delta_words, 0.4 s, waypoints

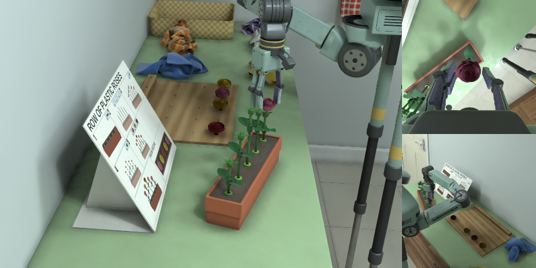R 194 613 1451, 0 100 0, 84 0 54, 58. Base. Camera 806, 1 44 90, 100 -3 0

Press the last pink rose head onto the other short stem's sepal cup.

R left 9 up 38 away 38 ccw 5 open 6 B500500500
